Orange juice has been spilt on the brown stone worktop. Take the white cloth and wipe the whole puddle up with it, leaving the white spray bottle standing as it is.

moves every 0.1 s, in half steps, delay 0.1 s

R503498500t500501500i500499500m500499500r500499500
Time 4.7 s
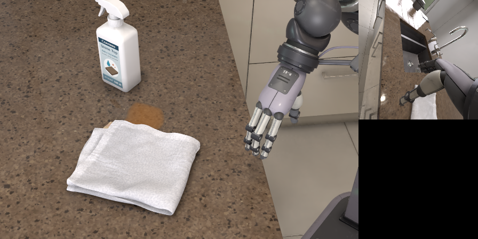C544 R539674420500600500437500423081t513490603i518589604m503590605r489590602e555629514

R491502505500504500500t500509501i500491501m500491500r500491500
R477510516500512500500t500511501i500487501m500488500r500488500
R451520533500522500500t500507501i500493501m500488500r500489500
R428528546500530500500t500505500i500495500m500495500r500495500
R411534557500536500500t500505500m500499500r500497500e484512529
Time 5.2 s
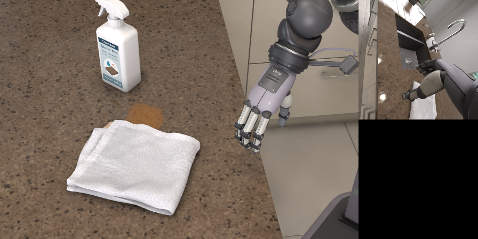C544 R532677424500600500429500430065t513500605i518578606m503577605r490577602e554629517

R402538563501540501500t501518500i500490500m500497500r500499500e482514528
R400540563501542501500t500505500i500498500m500498500e482516525
R398542564501544501500t500498500i500502500m500499500e483516519
R398542564500544500500e483518517
R400542566501544501500t500495500e483518511
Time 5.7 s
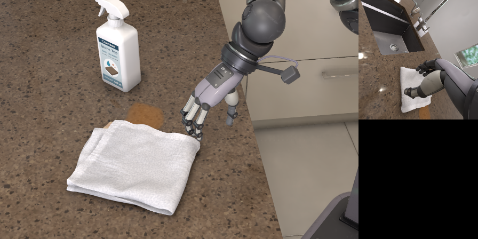C544 R512685437500600500412500452056t513507605i518574606m503575605r490576602e551632521

R400542566500542503500e481520507
R400544566500542503500e480522502
R401548564500540500500e479526498
R404554562500538500500e476530492
R411562557501532501500e473534490
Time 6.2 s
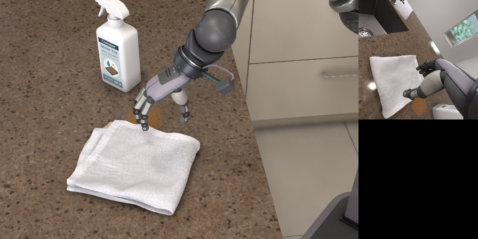C544 R487696452501600500401501485060t513504605i518576606m503575605r490576602e546638522

R420568552501528501500
R437568541501520501500
R457560527
R477542516499506501500
R493522507499502501500
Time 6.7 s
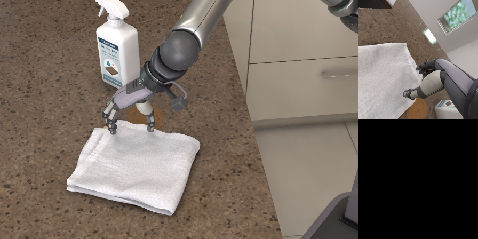C544 R474710460500600500400500499060t513504605i518576606m503575605r490576602e541644520

hold
R503500500
hold
hold
hold
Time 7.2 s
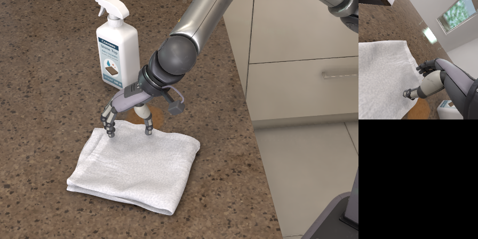C544 R474711461500600500400500499060t513504605i518576606m503575605r490576602e541645520

hold
R504496499
R504494499
hold
hold
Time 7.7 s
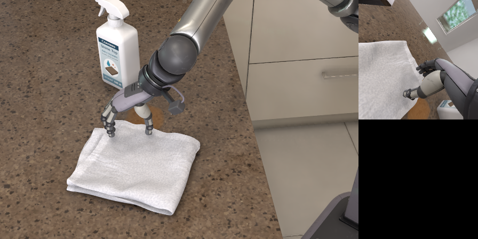C544 R474711461500600500400500499060t513504605i518576606m503575605r490576602e541644520

hold
R503514500
R503528500
R503542500
R503546500
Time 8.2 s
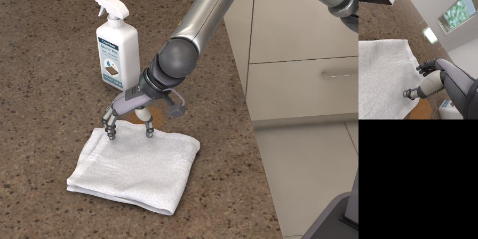C544 R474715461500600500400500499060t513504605i518576606m503575605r490576602e540645519

R503542500
R503534500e490516496
R501520499
hold
hold
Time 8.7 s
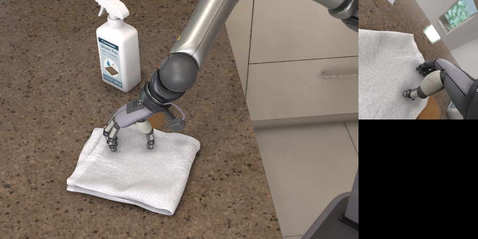C544 R474721461500600500400500499060t513504605i518576606m503575605r490576602e539648518

hold
Rt500504500i500496500m500495500r500495500
hold
Ri500496500m500495500r500495500
Rt500504500i500496500m500495500r500495500
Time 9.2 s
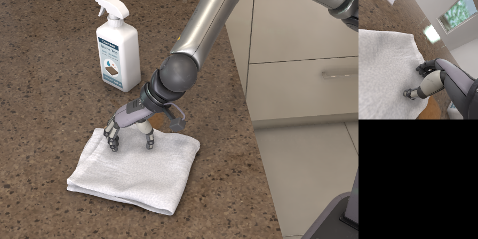C544 R474721460499600500400499499055t512505605i518573606m503572605r490572602e539648518

Ri500496500m500495500r500495500
Rt500504500i500496500m500495500r500495500
Rt500504500i500495500m500495500r500495500
Rt500504500i500495500m500495500r500495500
Rt500504500i500495500m500495500r500495500
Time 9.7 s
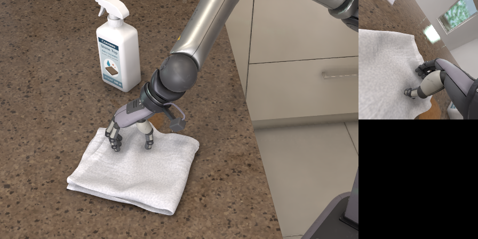C544 R474721460500600500400499499047t512508605i517568606m503566605r490565602e539648518

Rt500505500i500495500m500495500r500495500
Ri500495500m500495500r500495500
Rt500505500i500494500m500495500r500495500
Rt500505500i500494500m500495500r500495500
Rt500505500i500494500m500495500r500495500
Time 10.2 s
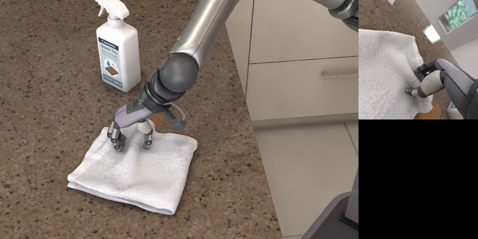C544 R474721460500600500400500499036t512512605i517561606m503559605r490557602e539648518

Rt500506500i500494500m500495500r500495500
Rt500506500i500493500m500495500r500495500
Rt501507500i500493500m500495500r500495500
Rt501507499i500493499m500495500r500494500
Rt500508499i500492499m500495500r500494500
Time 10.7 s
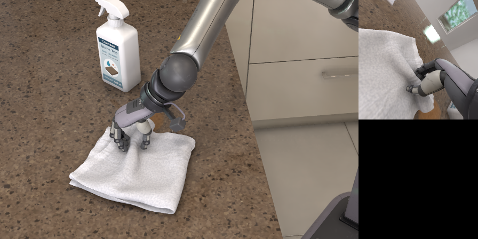C544 R474721460500600500400500499024t512517605i517553606m503552605r490550602e539648518

Ri500493499m500495500r500494500
Rt500506500i500494500m500495500r500494500
Rt500507500i500494500m500495500r500494499
Rt500502500i500493499m500495500r500494499
Ri500492498m500494500
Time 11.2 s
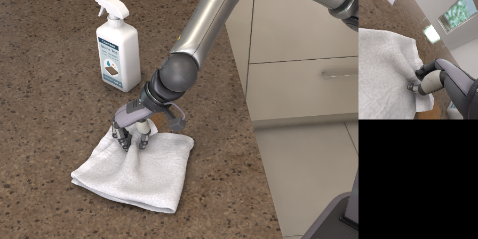C544 R474721460499600500400499499014t512520605i518546607m503546606r489542603e539648518

Ri500492498m500493499
Rt500506499i500495498m500495499
Rt502522495i499490496m501495497
Rt504537487i498484492m501491494
Rt506546478i497479488m501488492
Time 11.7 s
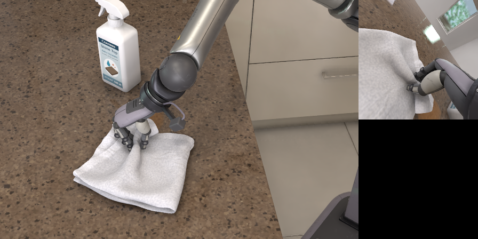C544 R474721460500600500400500499010t512519605i518540605m503542606r489540603e539648518

Ri497478487m502488493
R501494504i497477487
R503476509t506543478m501487493r502493496
R504456521500502500500i497476486m502486493
R509438538500506500500
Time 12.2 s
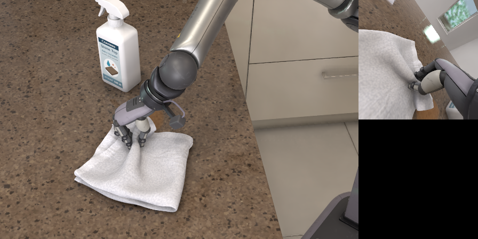C544 R474718462500600500400500499007t512522605i518541605m504541606r489540602e540646520

R513442560500512500500t506543478m501486492
R517458581500520500500m501486492e518480568
R519488592500522500500e515492574
R519518592500522500500e511502570
R517538575501516499500t506544478e505510551
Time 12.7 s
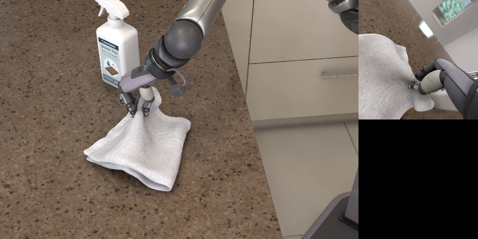C544 R477711476500600499401500510007t512522605i518541605m503541606r489539602e543643531

R512546550501510499500i496476486
R508538526
R504522510t507544477
R503510503501502501500m502485492
hold
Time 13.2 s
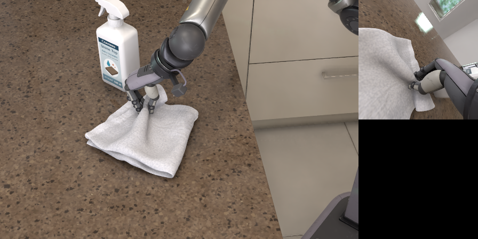C544 R478719485500600500401500516007t511522605i518541605m503541606r489539602e543644538

hold
Rt507545477
hold
R501506499
R500514500
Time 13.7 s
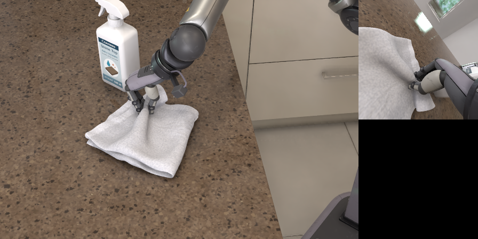C544 R478719485500600500401500516007t511522605i518541605m502541606r489539602e543644537

R496514498
R492512500
R496506496
R503504494
R513504493
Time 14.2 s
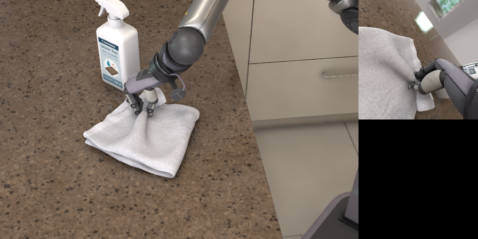C544 R478721485500600500401500516007t511522605i518541605m502541606r489539602e542645536

R521504493
R528504495
R533504496
R527504502
R518504505
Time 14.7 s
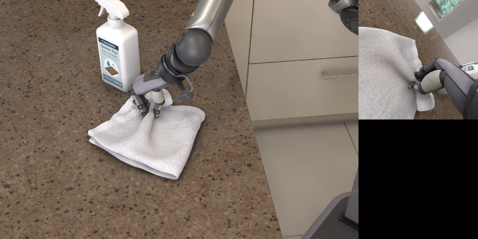C544 R482721484499600500401499516007t511522605i518541605m502541606r489539602e544643537

R504504510e500508514
R488504514
R473504515
R460504516
R450504512
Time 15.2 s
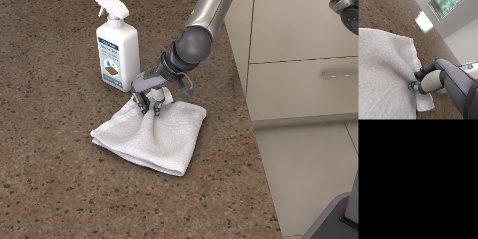C544 R479721486500600500401500516007t511522605i518541605m502541606r489539602e543645538

R448504506
R453504498
R466504491
R485502484
R506502480
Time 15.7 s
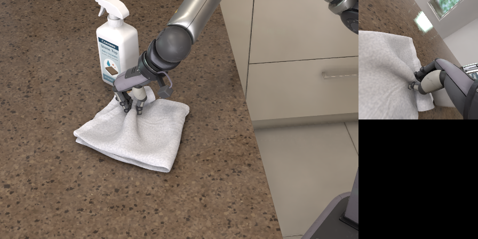C544 R471721486500600500401500516007t511522605i518541605m502541606r489539602e541647535

R529502478
R550504477e507488504
R567504480
R575502486
R574504496
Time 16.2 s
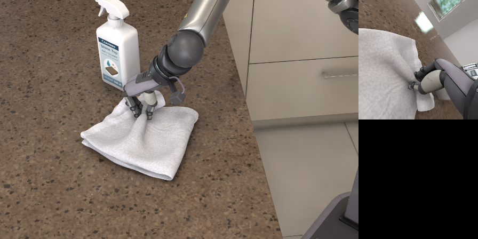C544 R479721482499600500401499516007t511522605i518541605m502541607r489539602e542645534

R564504503
R541504514
R517504520
R485504525
R458504526e491520514
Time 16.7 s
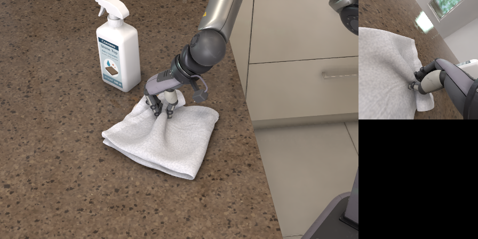C544 R487721485499600500401499516007t511522605i518541605m502541606r489539602e545642539

R434504524
R422504519
R421502510
R426502501
R444502493
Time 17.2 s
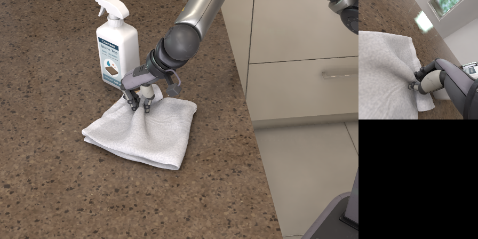C544 R473721488500600500401500517007t511522605i518541605m502541606r489539602e542647537

R465502484
R495504477
R518504475
R522504479
R516502488
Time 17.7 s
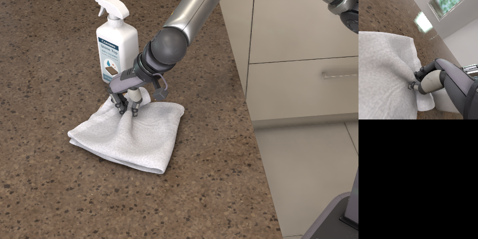C544 R470721485500600500401500516007t511522605i518541605m502541606r489539602e541647533

hold
hold
hold
R503484489e500502503
R505466476
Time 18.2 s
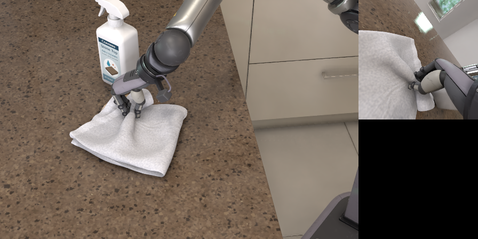C544 R471721484500600500401500516007t511522605i518541605m502541607r489539602e541647532

R504448455500496500500
R506440434500490500500
R506452411500482500500
R508474396500478500500
R507506391500478500500
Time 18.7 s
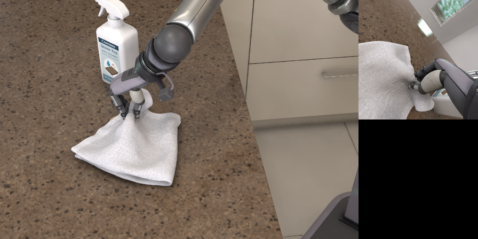C544 R472711469500600500400500508007t511522605i518541605m502541607r489539602e541644524

R506530400499482501500
R505544424499488501500
R504544449
R505528473
R503514489
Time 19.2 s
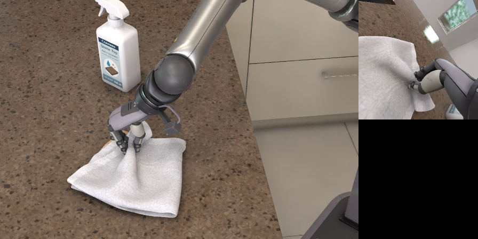C544 R472719454500600500400500499007t512522605i518541605m502541606r489539602e540649511

R503502497
hold
hold
hold
hold
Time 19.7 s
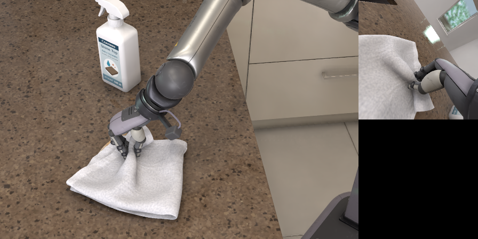C544 R472719453500600500400500499007t512522605i518541605m502541607r489539602e540649510

hold
hold
hold
R504478507500502500500e500496514
R507458519500506500500e502486526
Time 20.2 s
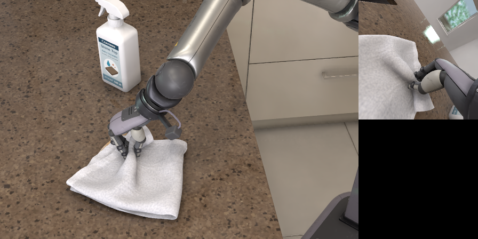C544 R472719454500600500400500500007t512522605i518541605m502541607r489539602e540649511

R512442541500514500500
R517440567500524500500
R525456593500532500500
R527474610500536500500
R530490618500538500500e519478584
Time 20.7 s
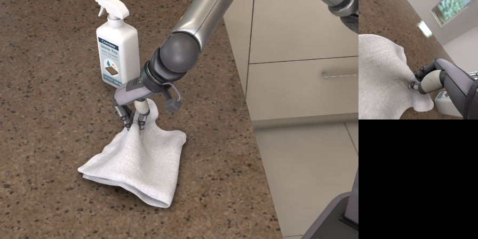C544 R475709466500600500401500514007t511522605i518541605m502541607r489539602e542643519

R530500621500538500500e519488584
R529520611500536500500e515498574
R526540597500530500500e510504557
R518554565501520499500e501510533
R510554537e494514514
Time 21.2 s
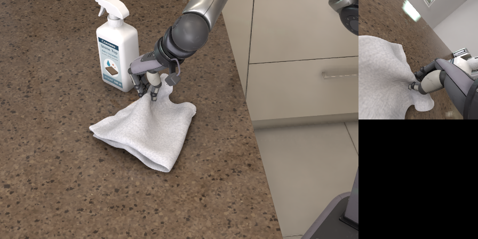C544 R481713490500600499408500539007t510521605i518541605m502541607r489539602e546640536

R505544514e490514501
R504532507
R510520510
R517514517
R517508520
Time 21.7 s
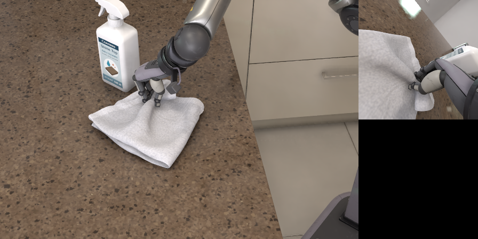C544 R482721494500600500409500541007t510521605i518540605m502541607r489539602e545642538

R511506520
R497506506
R483504488
R470504471
R463504458e478516457
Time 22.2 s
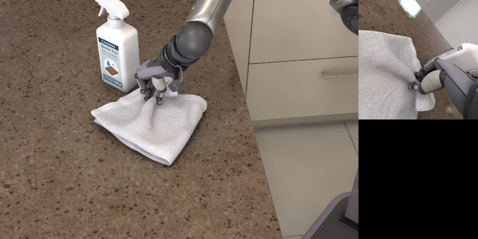C544 R481721494500600500409500541007t510521605i518540605m502541607r489539602e544643538

R470504457e481516460
R484504466e486510471
R505504485e497502491
R521502505e505494514
R533502523e513492534
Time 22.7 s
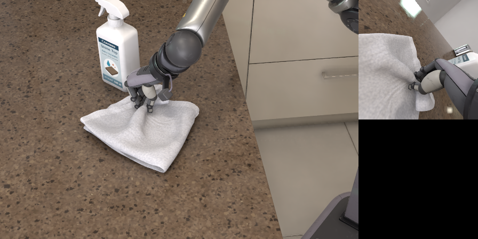C544 R478721489500600500409500541007t510522605i518540605m502541607r489539602e542644533

R539504538e517492544
R532504539e515496541
R518504530
R497504508
R479504487
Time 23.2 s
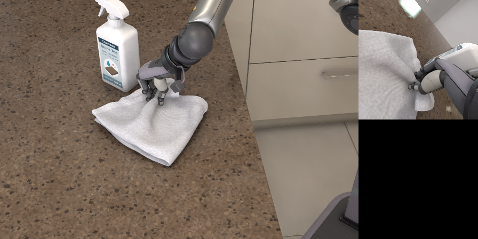C544 R484721495500600500409500541007t510522605i518540605m502541607r489539602e545643540

R468504467
R463504452
R470502443
R479502443e484512449
R490502457e488510464
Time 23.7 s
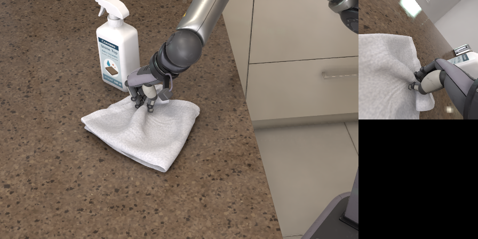C544 R477721488500600500409500541007t510522605i518540605m502541607r489539602e542644533

R496504476
hold
hold
hold
R499486487
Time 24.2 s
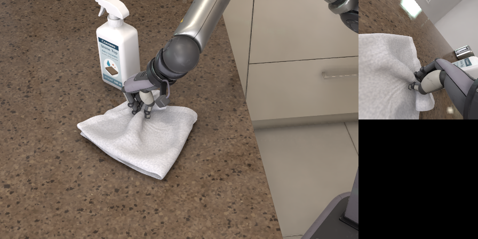C544 R477721485500600500409500541007t510522605i518540605m502541607r489539602e541645529

R498468474
R495448455499492501500
R494440439501482501500
R494450431501470501500
R495468428500464500500
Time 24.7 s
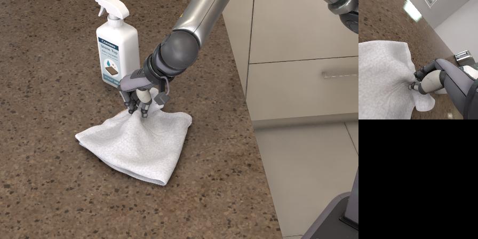C544 R475712475500600500406500533007t510521605i518540605m502541607r489539602e542643524

R492486428499460501500e492512477
R492500428499460501500e488520476
R492518425499462501500
R493534423500466500500
R494542436500476500500
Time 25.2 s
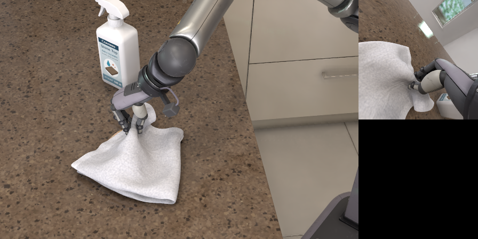C544 R473713459500600500400500505007t512522605i518541605m502541607r489539602e540647517

R498542455
R499528476
hold
R501502499499500501500r501496498
hold
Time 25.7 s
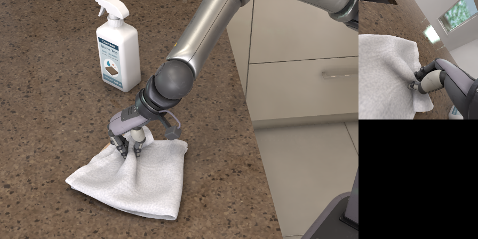C544 R472719453500600500400500499007t512522605i518541605m502541607r489539602e539650511

hold
hold
R501496499t505541482i497482490m502491494r501500500
R501492499t501515498i500507502m500514502r498520505
R503484500t500480501i501537502m498540501r498541503
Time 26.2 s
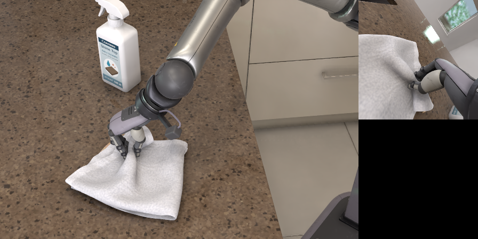C544 R472719453500600500400500499007t512522606i518542605m502542607r490540603e539650511

R503472500t501468498i500542500m500545498r499545499
R504456502t501461495i498537496m502536495r501532496
R507438502t501479495i499521495m503517496r502515496
R517420506t500492498i499509497m502505499r501506498e511474526
R529406513i500503499r501502499
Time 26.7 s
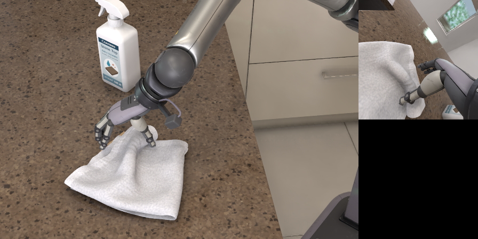C544 R473711453500600500400500499081t513489603i518587605m503590605r489588603e540647513

R542404521m500499500
R550408527t500501500
R549428525
R542450521
R527474513
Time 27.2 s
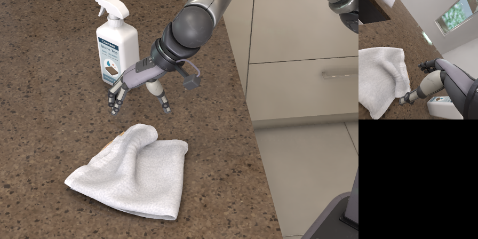C544 R482692458499600500400499499081t513490603i518589604m504589605r490590602e546638523

hold
hold
hold
hold
hold
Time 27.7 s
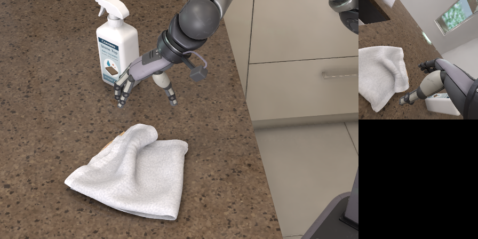C544 R483691459500600500400500499081t513490603i518589604m504589605r490590602e546637525

hold
hold
hold
hold
hold
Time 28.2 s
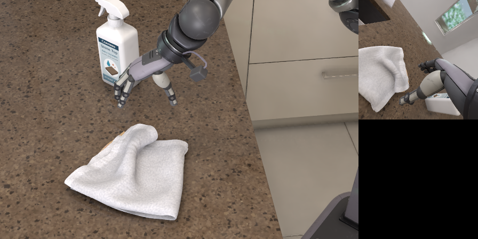C544 R483691459500600500400500499081t513490603i518589604m504589605r490590602e546637524

hold
hold
hold
hold
hold
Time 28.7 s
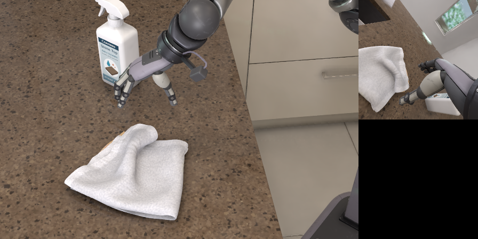C544 R483691459500600500400500499081t513490603i518589604m504589605r490590602e546637524

hold
hold
hold
hold
hold
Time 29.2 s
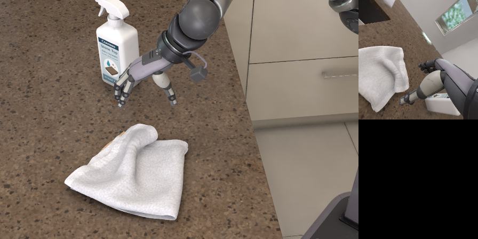C544 R483691459500600500400500499081t513490603i518589604m504589605r490590602e546637524

hold
hold
hold
hold
hold
